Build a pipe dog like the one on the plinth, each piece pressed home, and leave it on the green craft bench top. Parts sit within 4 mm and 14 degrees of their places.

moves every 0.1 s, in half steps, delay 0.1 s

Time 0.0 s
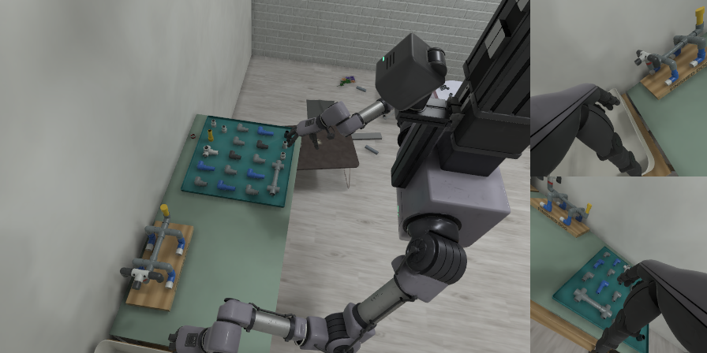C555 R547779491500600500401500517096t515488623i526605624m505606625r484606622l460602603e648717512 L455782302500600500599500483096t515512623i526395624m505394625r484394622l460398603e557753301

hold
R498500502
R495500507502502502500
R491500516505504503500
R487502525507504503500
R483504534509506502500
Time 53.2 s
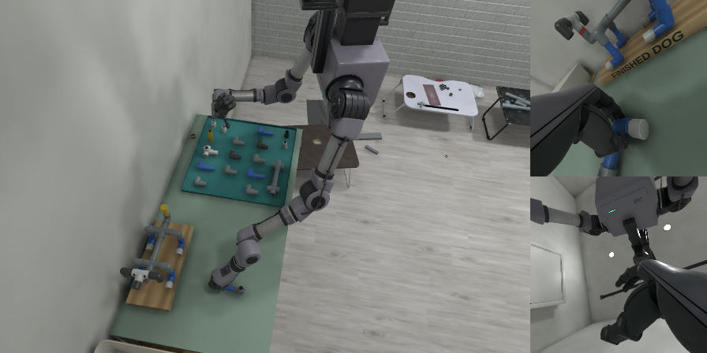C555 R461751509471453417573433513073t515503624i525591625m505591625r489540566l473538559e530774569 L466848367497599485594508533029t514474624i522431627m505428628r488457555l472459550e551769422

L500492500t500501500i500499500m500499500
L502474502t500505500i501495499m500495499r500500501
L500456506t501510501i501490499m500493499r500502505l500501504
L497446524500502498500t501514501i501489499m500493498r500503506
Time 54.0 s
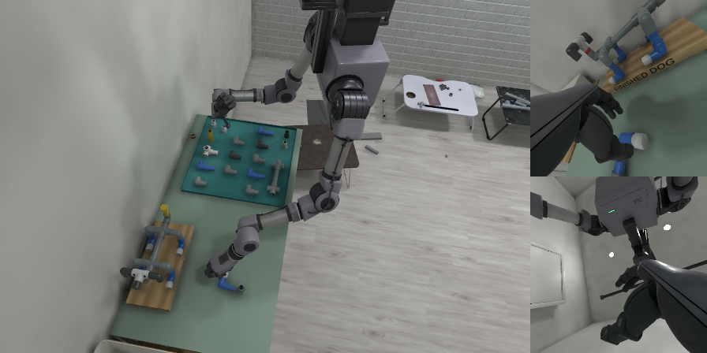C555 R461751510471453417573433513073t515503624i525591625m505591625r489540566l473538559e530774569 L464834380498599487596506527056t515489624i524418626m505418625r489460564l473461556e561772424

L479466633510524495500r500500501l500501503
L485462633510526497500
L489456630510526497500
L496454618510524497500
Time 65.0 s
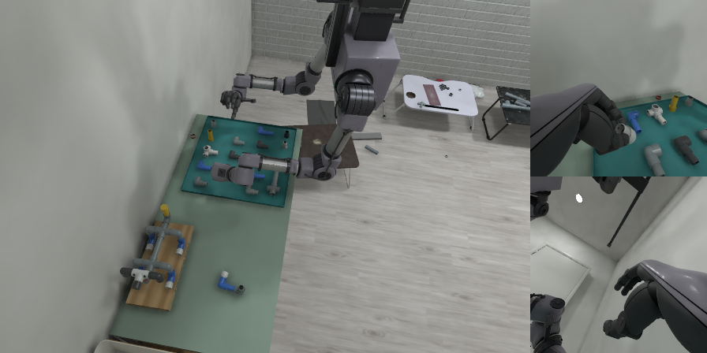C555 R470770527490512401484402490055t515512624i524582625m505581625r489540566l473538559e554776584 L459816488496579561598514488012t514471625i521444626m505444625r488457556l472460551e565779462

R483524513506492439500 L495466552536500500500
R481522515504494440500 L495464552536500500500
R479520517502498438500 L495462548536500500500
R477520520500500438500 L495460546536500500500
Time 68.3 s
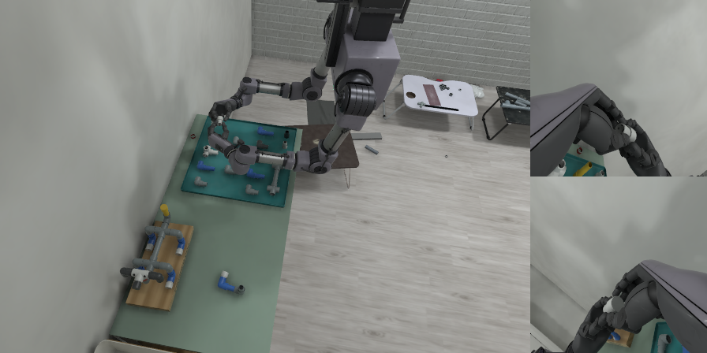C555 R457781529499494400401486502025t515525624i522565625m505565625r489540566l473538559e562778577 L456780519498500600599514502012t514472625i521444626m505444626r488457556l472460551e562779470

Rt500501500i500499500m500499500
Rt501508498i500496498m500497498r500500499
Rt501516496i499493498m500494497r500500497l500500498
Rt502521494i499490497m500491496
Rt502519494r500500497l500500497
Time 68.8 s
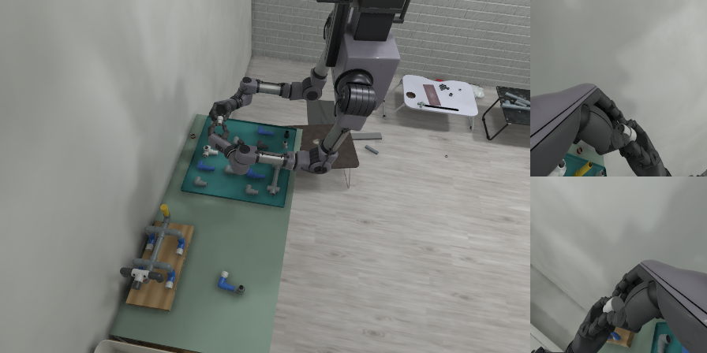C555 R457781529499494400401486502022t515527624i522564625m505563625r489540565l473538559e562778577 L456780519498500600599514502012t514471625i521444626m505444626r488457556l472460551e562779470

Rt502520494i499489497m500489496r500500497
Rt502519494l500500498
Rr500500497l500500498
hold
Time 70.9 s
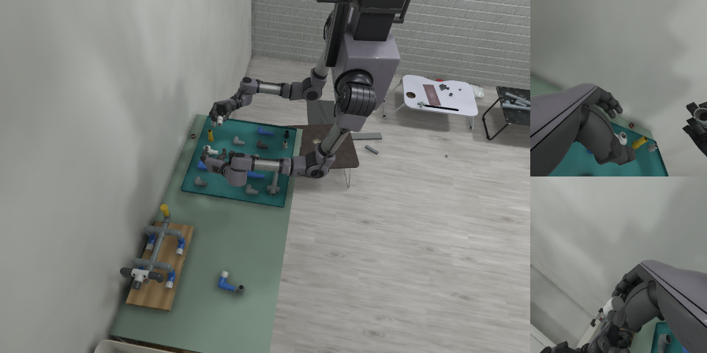C555 R457781528499494400401486502020t515528624i522563626m505563625r488543556l472540550e562778576 L450812499496542591598483512063t515494624i524416625m505415625r489460566l473462559e557777465

L495580426448478467500
L497566424450478471500
L499558420448476473500
L501548418446474475500
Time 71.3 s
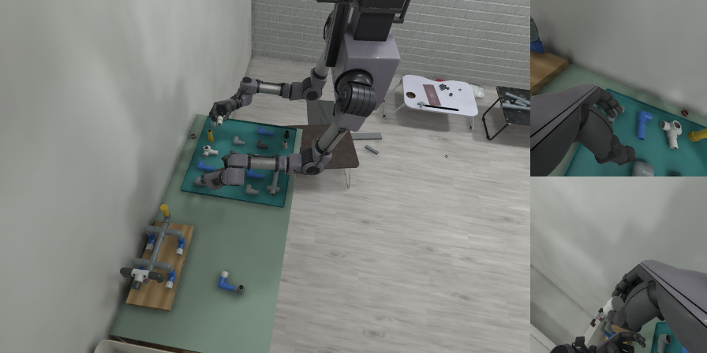C555 R457781528499494400401486502020t515528624i522563626m505563625r488543556l472540550e562778576 L449828484497569573590470533062t515492624i524415626m505415625r489460566l473462559e554777468

L501534418445474480500
L501520424445476484500
L499506426445476488500
L498494434447478491500
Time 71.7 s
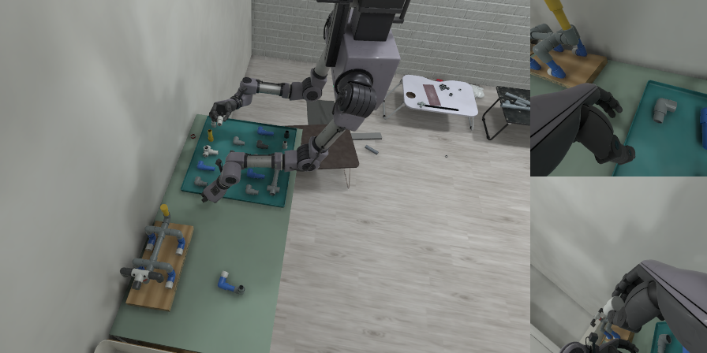C555 R457781528499494400401486502020t515528624i522563626m505563625r488543556l472540550e562778576 L450837465499592540576475560062t515492624i524415626m505415625r489460566l473462559e550775471

L496488446454484495500
L494484462462488499500
L494486474472492500500
L497490486484496501500
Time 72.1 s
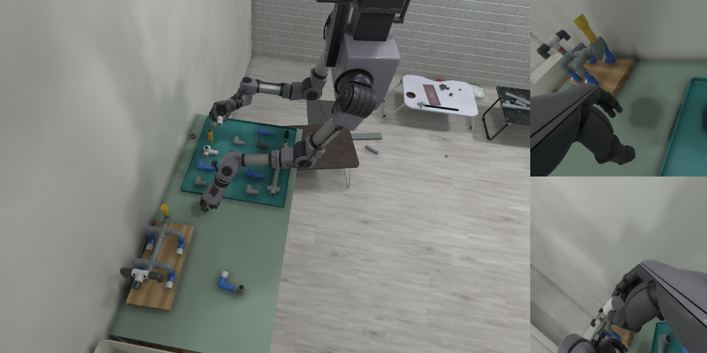C555 R457781528499494400401486502020t515528624i522563626m505563625r488543556l472540550e562778576 L449835452500600508567494574062t515492624i524415626m505415625r489460566l473462559e546773474

L500496494492498501500
hold
hold
hold
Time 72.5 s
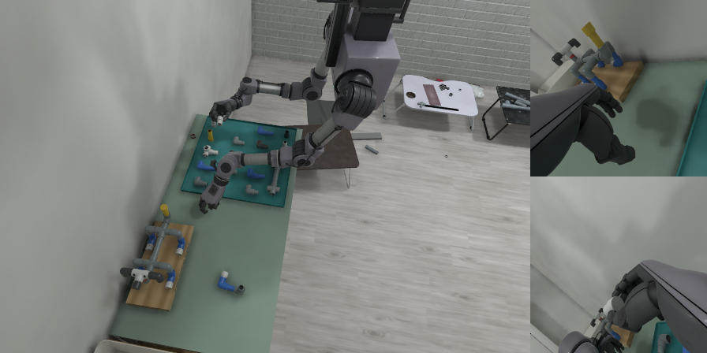C555 R457781528499494400401486502020t515528624i522563626m505563625r488543556l472540550e562778576 L449834449500600500565500576062t515492624i524415626m505415625r489460566l473462559e546773475

B501497495
B504488482
L498500504 B509477464
B512468449
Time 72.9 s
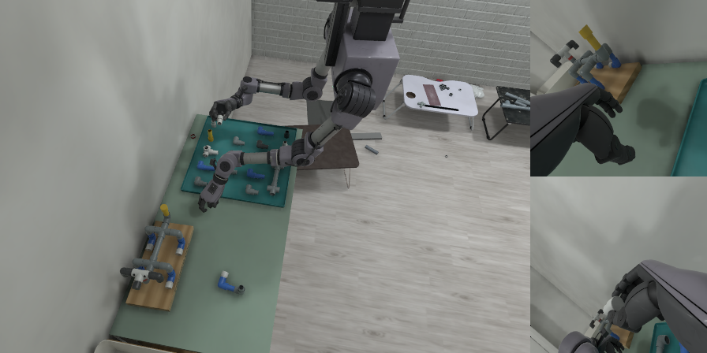C555 R456781535496494400401486505020t515528624i522563626m505563625r488543556l472540550e563778582 L446834456500600500568501574062t515492624i524415626m505415625r489460566l473462559e542773482

B514462440
B513462441
B512466447
B509475461
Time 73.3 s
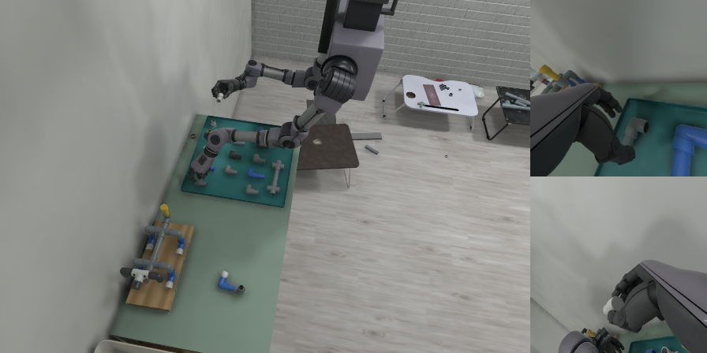C555 R455781575479494402403486522020t515528624i522563626m505563625r488543556l472540550e569778602 L431834500500600500579500561062t515492624i524415626m505415625r489460566l473462559e530773507

B505487479
hold
hold
hold
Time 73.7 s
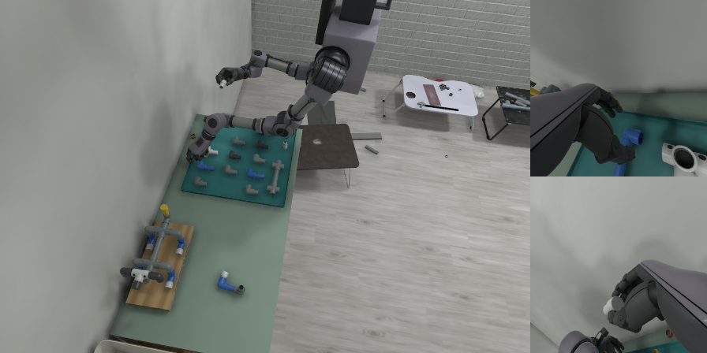C555 R457781588473494404405486527020t515528624i522563626m505563625r488543556l472540550e571778606 L428834514500600500583500556062t515492624i524415626m505415625r489460566l473462559e529773513

hold
hold
hold
hold
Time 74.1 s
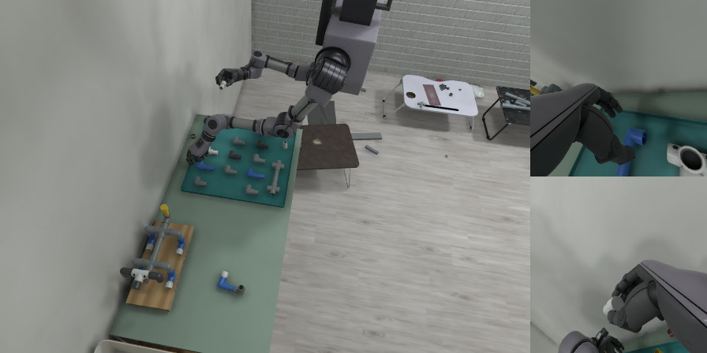C555 R457781587474494404405486527020t515528624i522563626m505563625r488543556l472540550e571778606 L429834513500600500583500557062t515492624i524415626m505415625r489460566l473462559e529773512

L500508500500502500500t500496500i500503500m500504500
L499518498t500495500i500504500m500505500
L499532496500504500500t500495500i500504500m500505500
L499542496500504500500t500496500i500505500m500505500
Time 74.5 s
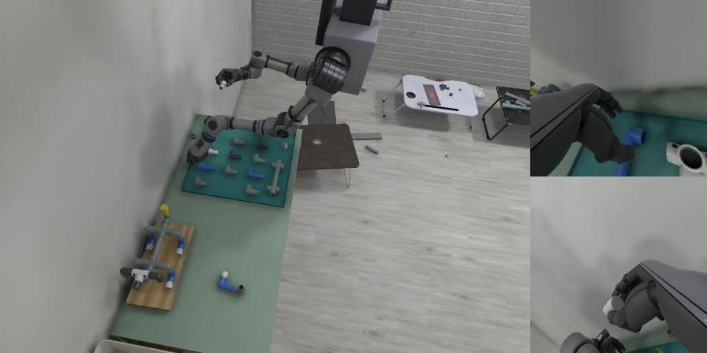C555 R457781587473494404405486527020t515528624i522563626m505563625r488543556l472540550e571778606 L429836513500600500583500556057t515490624i524417626m505418625r489460566l473462559e528773512

L499546496500504500500t500496500i500505500m500505500
L499544498t500496500i500505500m500505500
L500532500t500496500i500505500m500505500
L500518500t500496500i499505500m500505500
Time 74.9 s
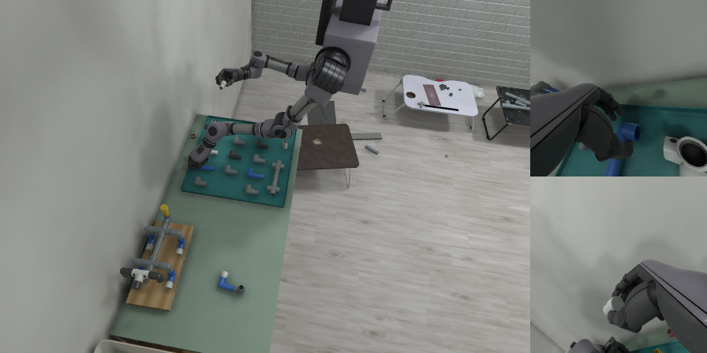C555 R457781587473494404405486527020t515528624i522563626m505563625r488543556l472540550e571778606 L428845512500600500584500554046t515485624i523423626m505424625r489460566l473462559e526772511

L500508500t500496500i499506500m500505500
L502504499t500496500i499506500m500505500
Lt500496500i499506500m500505500
Lt500496500i499506500m500505500
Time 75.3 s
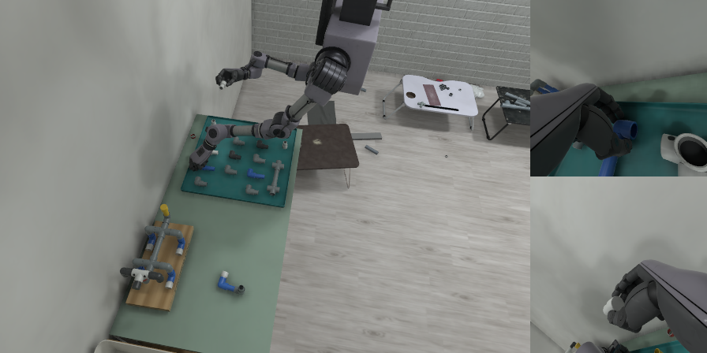C555 R457781587473494404405486527020t515528624i522563626m505563625r488543556l472540550e571778606 L428847512500600500584500554034t515480624i523430626m505431625r489460566l473462559e525772511

R497498499504498501500 Lt500495500i499506500m500505500
R493498498510496503500 Lt500500499i500504500m500500499
R489494498515494508500 Lt500492498i500504498m500503498r500500499
R486492496523492511500 L500498500t501483496i499507497m500506497r500500497l500500498
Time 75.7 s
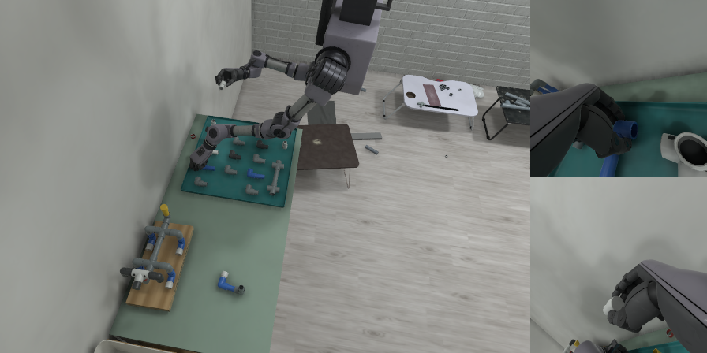C555 R456781587475497403405484525020t515528624i522563626m505563625r488543556l472540550e570778607 L428847512500600500584500554030t515479625i522434626m505433626r489460566l473462559e525772511

R482492498530488513500 L498486501t502477495i499509497m500509497
R480490498532486514500 L498472501t502479495m500509497r500500497l500500498
R479490501532486514500 L497450503502500499500i499510497m500510497r500500497l500500498
R482492502532488514500 L498434507503498497500i499511497l500500498
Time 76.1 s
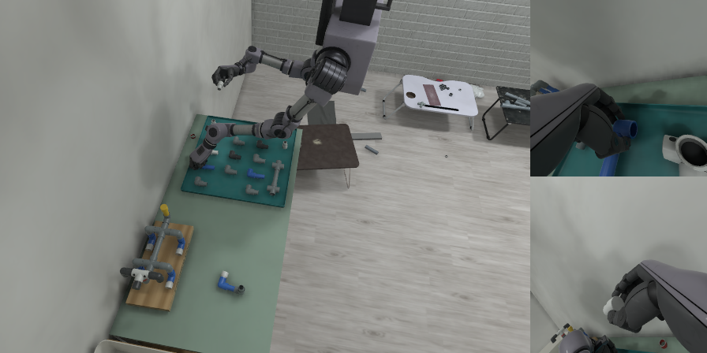C555 R452780586483517403405469511020t515528624i522563626m505563625r488543556l472540550e560775609 L428843512500600500584500554028t515476624i522434625m505433625r489460563l473462557e527773511

R480490505534486514500 L499428522510496492500r500500497l500500498
R481490506534486514500 L498436545520494485500
R482490508532486514500 L498450575532494476500r500499497l500499498
R482490510532486512500 L502460601538496470500
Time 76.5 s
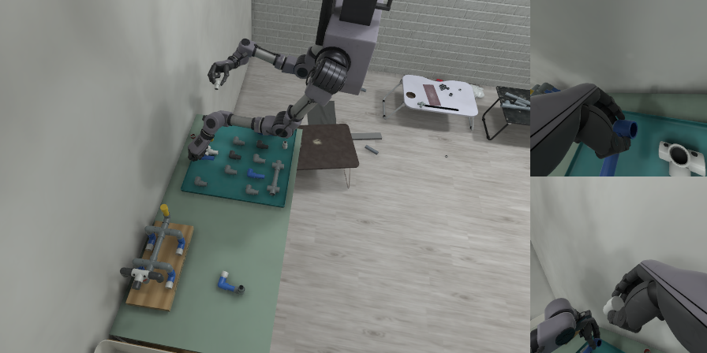C555 R449779587489537408409460495020t515528624i522563626m505563625r488543556l472540550e554772611 L428830518505600508583491556027t515477624i522435625m505434625r489460560l473462555e527772514

R482488515534486512500 L506458616543498464500
R482486517534486514500 L508452624542502462500r500499498l500499498
R483486518534484514500 L512442623541508465500
R486488520532484512500 L519436618539512466500
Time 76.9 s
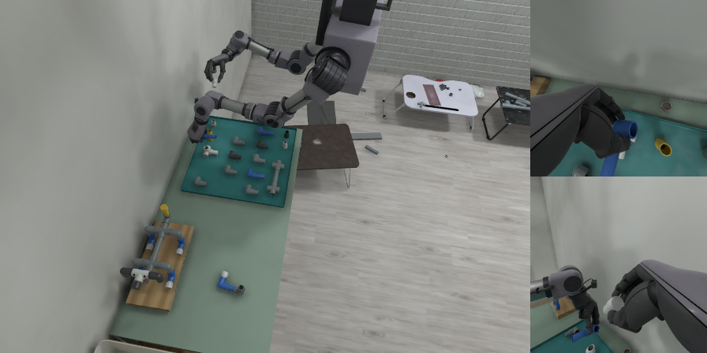C555 R446777591494557418414455475020t515528624i522563626m505563625r488543556l472540550e545767613 L430821542528589537576456549027t515477624i522435625m505434625r488459557l473461553e517765522

R489492517529486509500 L523428611538516468500
R491496510523488507500 L527420605536518469500
R493504498515492506500 L526424588529518473500
R496512493510496503500 L524432572524518477500
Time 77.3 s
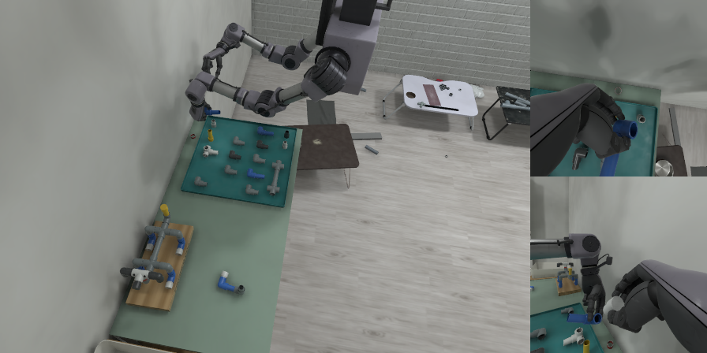C555 R443776594497573432422456456020t515528624i522563626m505563625r488543556l472540550e538762614 L436805567551567554566429525027t515477624i522435625m505434625r488458556l472460552e508756528

R499514490 L519450549518514483500
R499510492 L512466530511510490500
L506484513507504496500
R499502498
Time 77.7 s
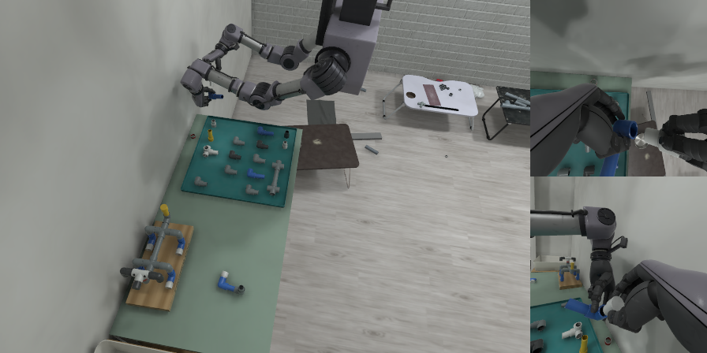C555 R442779593497576435423457453020t515528624i522563626m505563625r488543556l472540550e537762612 L441793579564552556559419508027t515477624i522435625m505434625r488458556l472460552e504750532

hold
hold
Rt502519495i499488496 L500500500
hold
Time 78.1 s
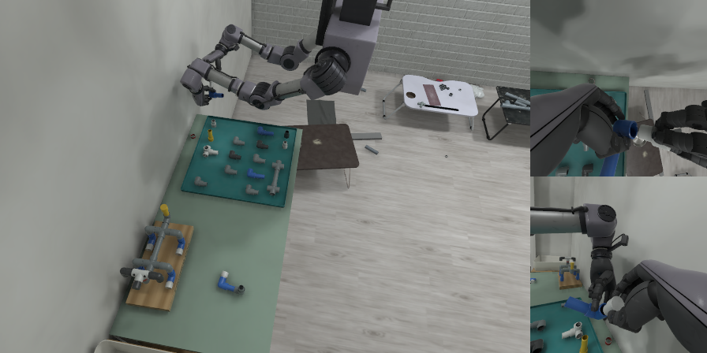C555 R442779593497576435423457453020t515528624i522563626m505563625r488543556l472540550e537762612 L441792579565551557558419507027t515477624i522435625m505434625r488458556l472460552e504750532

R499500498499498498500
R496502495501496496500
R492506490501494491500
R491510486501492489500
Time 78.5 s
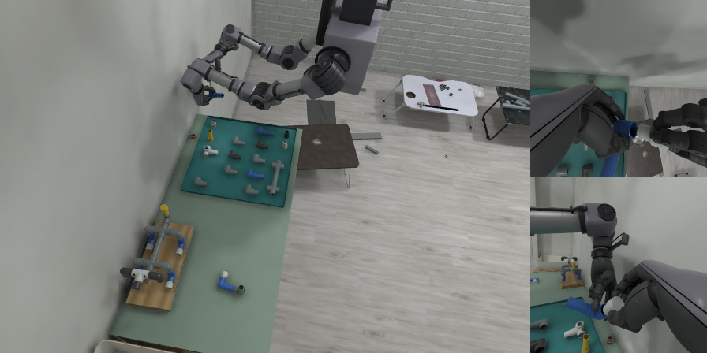C555 R442779592500576435423458452020t515527624i522563625m505562625r488543556l472540550e536761612 L441792579565551557558419507027t515477624i522435625m505434625r488458556l472460552e504750532

R494512483501492491500
R497514484501496496500
R500516487
R501512491
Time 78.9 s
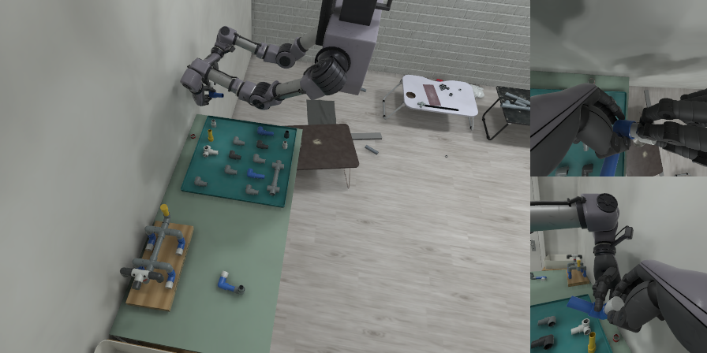C555 R441782589507576435423463448020t515527624i522563625m505562625r488543556l472540550e532758611 L441792579565551557558419507027t515477624i522435625m505434625r488458556l472460552e504750532

R501506496
R499502498
hold
hold
R501502497t504533487i499483494m500485493r500500501l500500501 L499498503t504468489i499517494m500516493
